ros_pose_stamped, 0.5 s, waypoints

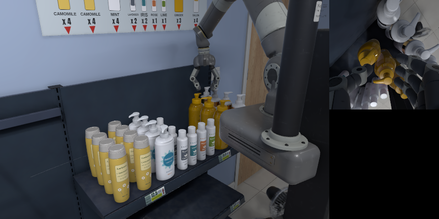R 657 -125 297, -2 -8 -100, -51 -86 8, 49, tips 0 -37 176, 30 35 178, 0 35 178, -30 35 178. Base. Camera -368 568 601, 86 -38 -33, -41 -91 -3
pose: {position: {x: 0.6566, y: -0.1254, z: 0.2970}, orientation: {x: 0.963, y: -0.265, z: 0.001, w: 0.042}}
gripper: {position: 0.0489}
thumb: {thumb_x: 0.0000, thumb_y: -0.0372, thumb_z: 0.1756}
index: {index_x: 0.0303, index_y: 0.0347, index_z: 0.1779}
middle: {middle_x: 0.0000, middle_y: 0.0349, middle_z: 0.1783}
ring: {ring_x: -0.0303, ring_y: 0.0351, ring_z: 0.1778}
base: {forward: 0.0000, left: 0.0000, turn_left: 0.000}

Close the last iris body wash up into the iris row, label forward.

pose: {position: {x: 0.6379, y: -0.0340, z: 0.2906}, orientation: {x: 0.990, y: 0.133, z: 0.014, w: 0.039}}
gripper: {position: 0.0493}
thumb: {thumb_x: 0.0000, thumb_y: -0.0376, thumb_z: 0.1755}
index: {index_x: 0.0303, index_y: 0.0348, index_z: 0.1778}
middle: {middle_x: 0.0000, middle_y: 0.0351, middle_z: 0.1782}
ring: {ring_x: -0.0303, ring_y: 0.0353, ring_z: 0.1777}
base: {forward: 0.0000, left: 0.0000, turn_left: 0.001}
